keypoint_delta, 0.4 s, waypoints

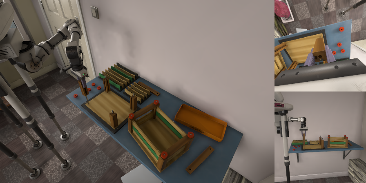R -339 674 748, 0 100 -1, -75 0 66, 31. Base. Camera 873, 0 70 71, 100 -1 0

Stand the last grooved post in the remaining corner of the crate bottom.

R500563500477501520523501480
